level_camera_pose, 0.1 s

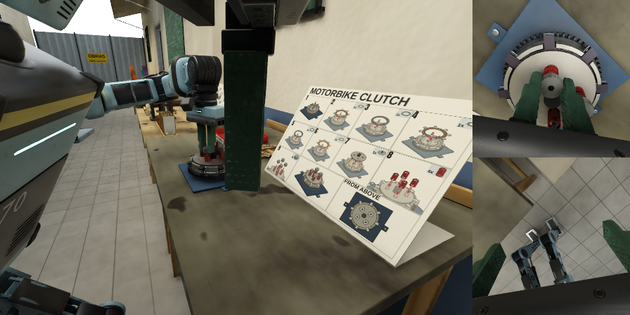R -4 54 60, 0 100 0, -14 0 -99, 110. L -82 209 610, 0 100 -1, -80 0 60, 22. Base. Camera 307, 0 36 93, 100 -1 0
R499514265500600500486500401110 L479552402500600499420500560022 B500500500

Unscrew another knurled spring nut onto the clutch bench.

L479552402499600500401499515010
